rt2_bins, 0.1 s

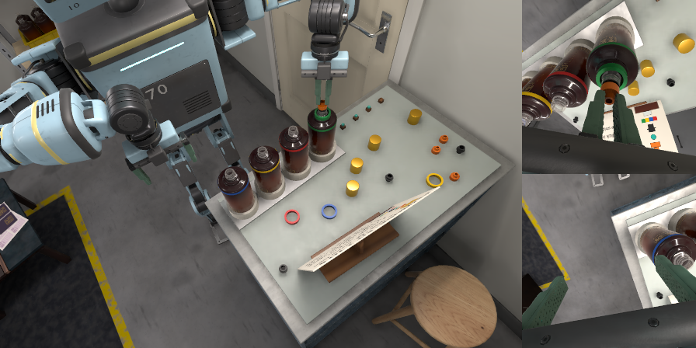R 355 -86 288, 0 0 -100, 0 100 0, 110. L 351 348 256, 23 -17 -96, 58 82 0, 12. Base. Camera 863 -2 910, -51 13 -85, 45 88 -14

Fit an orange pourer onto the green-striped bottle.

0 128 128 128 128 128 128 0 128 128 127 128 128 128 255 128 128 128
